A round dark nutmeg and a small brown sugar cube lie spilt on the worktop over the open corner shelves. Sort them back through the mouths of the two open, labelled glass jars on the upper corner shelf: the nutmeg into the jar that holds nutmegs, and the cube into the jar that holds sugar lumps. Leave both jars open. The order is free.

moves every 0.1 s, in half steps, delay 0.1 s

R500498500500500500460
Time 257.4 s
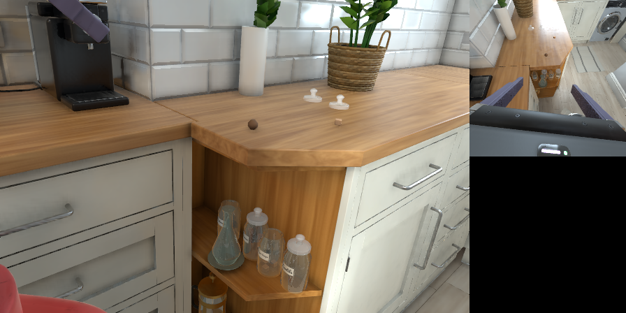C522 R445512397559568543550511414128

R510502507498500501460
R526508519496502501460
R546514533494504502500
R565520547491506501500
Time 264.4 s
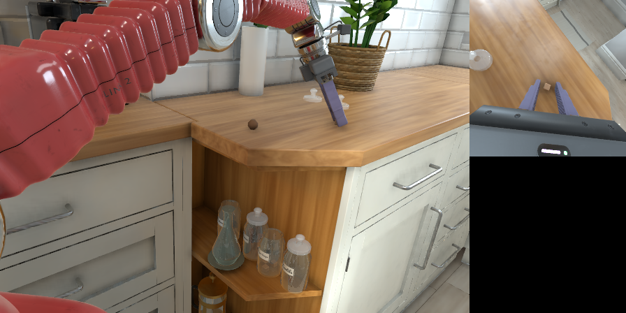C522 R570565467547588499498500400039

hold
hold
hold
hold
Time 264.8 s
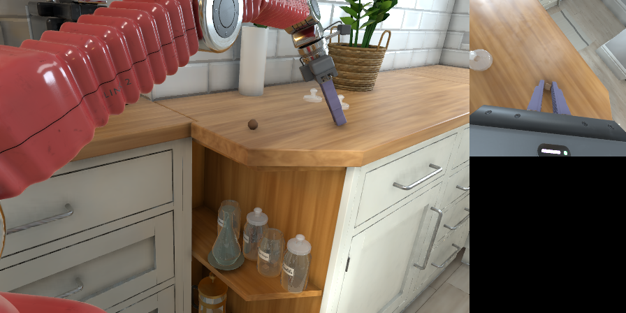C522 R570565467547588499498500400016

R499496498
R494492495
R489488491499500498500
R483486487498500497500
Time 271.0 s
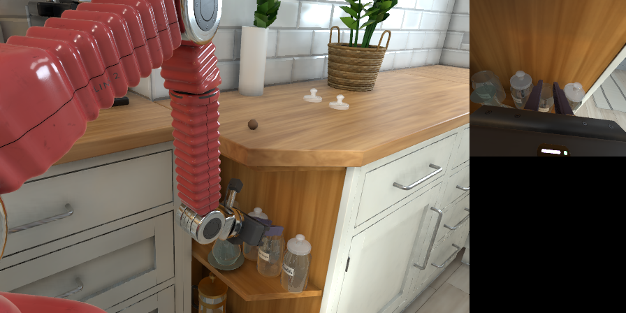C522 R533633446563546562570500429027

R485492489498500501500
R469484478497502500500
R453472469493504497500
R443464462492506499500
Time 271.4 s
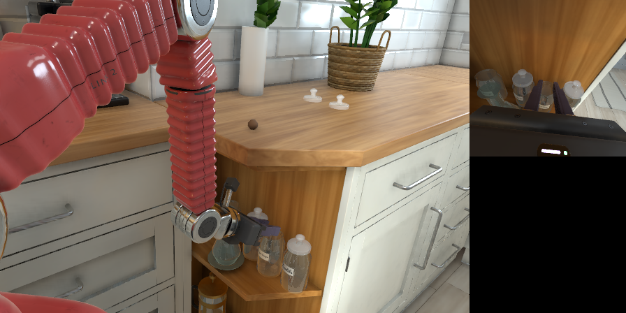C522 R530631443564547561570499428027

R431448456488508501500
R426432455484510502500
R425420458482510506500
R428412461481508508500
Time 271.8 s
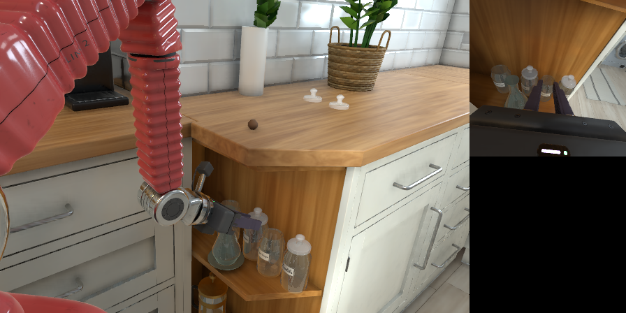C522 R515621434567552554566493425027

R431406466483508510500
R436406472483508510516
R444408476484506512500
R452412481485504513500
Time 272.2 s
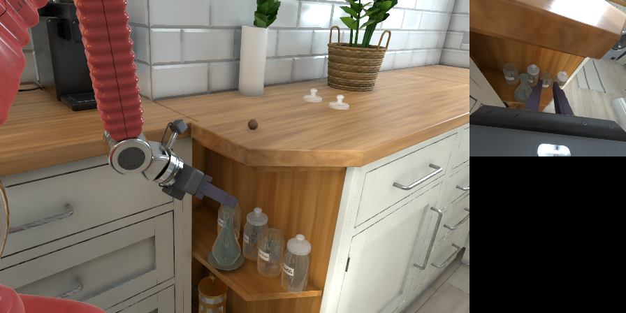C522 R501602427566562543562488423027

R461418486488502514500
R467422492491502511500
R475428496493502510500
R482432498494500512500
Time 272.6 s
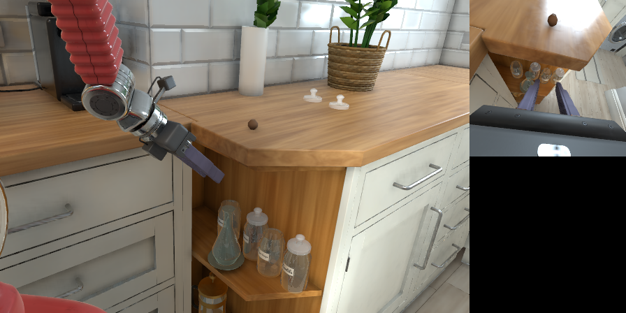C522 R491585424560571536562487423043

R490436503494500512500
R496436508494500512500
R502442513494500512500
R509444516495498511500
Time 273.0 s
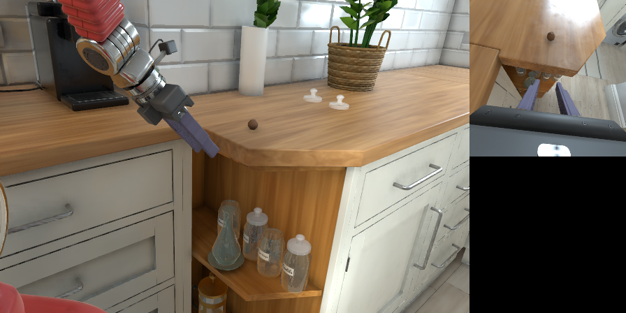C522 R488571424554578533563489424043

R518452522495498511500
R524456527495498511500
R534464534495498511500
R544470540497498512500
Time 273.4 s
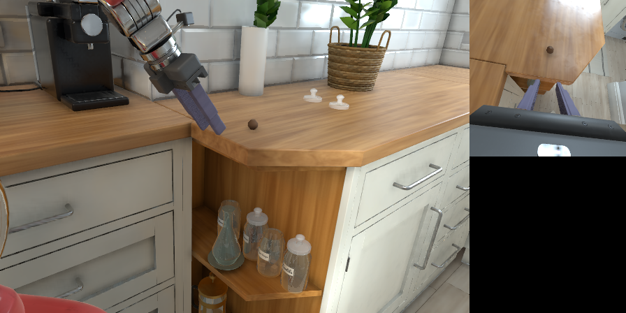C522 R492560429547583531565491425043

R555482549495498513500
R562490556496496515500
R566500558496496515500
R566506554498496514500
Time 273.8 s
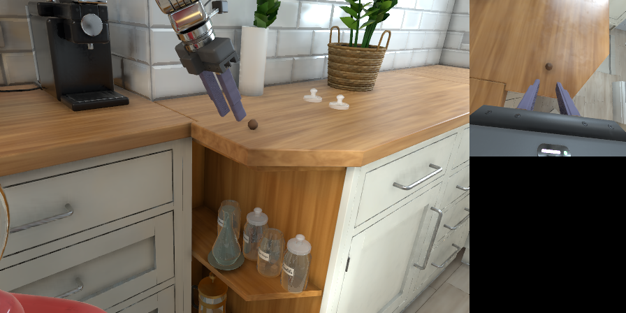C522 R503556440537588529567496426043

R552508541498496511500
R537506528
R518502514501498502500
hold
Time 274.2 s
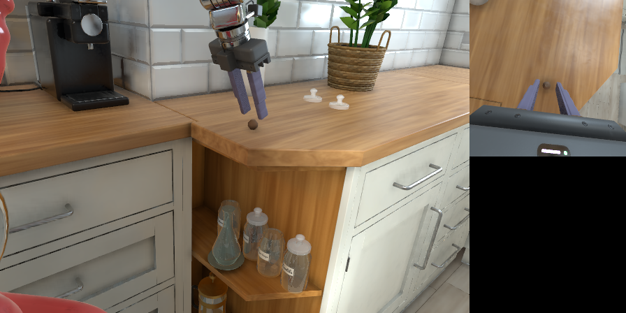C522 R515558449529591528569500428043

R500496500
R499498498500500500500
hold
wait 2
R497512500
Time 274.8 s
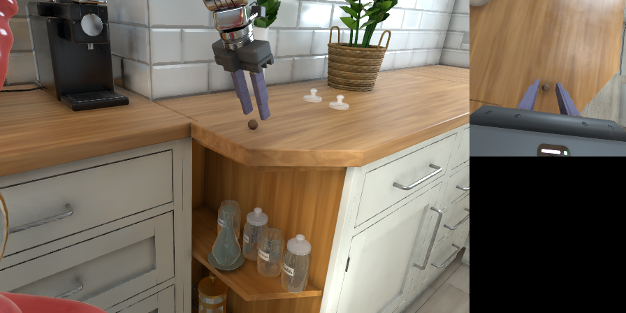C522 R515558450529591528569501428043

R494528499499498498500
R494532499
R497524500
R499512498
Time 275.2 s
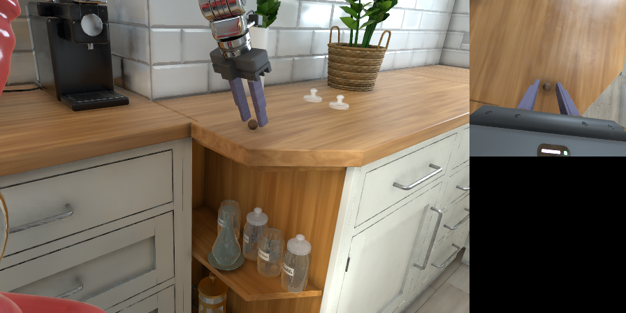C522 R514563450529591528570500429043

hold
hold
R500496500500500500476
hold
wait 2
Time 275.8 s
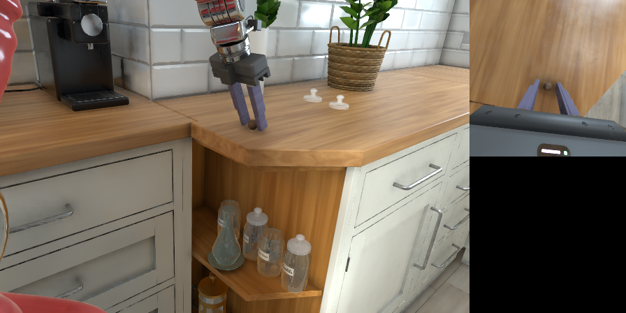C522 R514565450529591528570500429043

hold
hold
hold
hold
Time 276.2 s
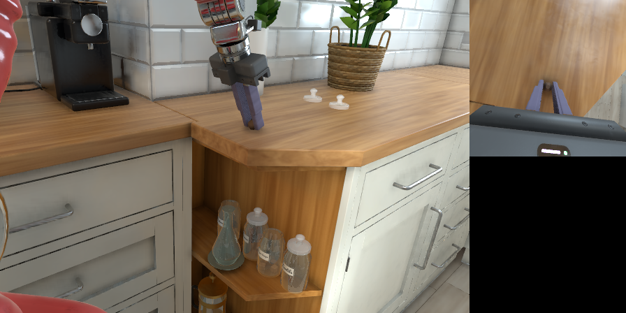C522 R514565450529591528570500429023

R499498498
R491494494503502500500
R483490490506506501500
R478486486507508500500
R477486485504508499500
